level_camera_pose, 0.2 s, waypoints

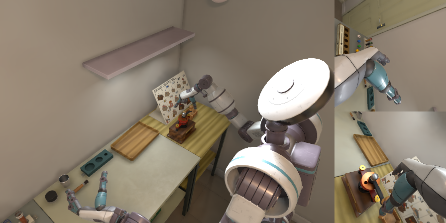R 175 998 1294, 1 99 10, -100 1 8, 86, tips 22 -14 151, 22 130 153, 9 55 93. L -266 750 476, -40 -11 91, 87 -36 34, 119, tips 21 14 152, 30 -130 154, 6 -130 154. Base. Camera 2001, 3 63 78, 100 -4 0
R544749573501599510400501508086t500500500i500500500m500500500 L433688369460489591587464534119t500500500i500500500m500500500 B500500500

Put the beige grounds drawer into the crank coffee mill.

R548749578501599511400500509085t500501500 L434687369
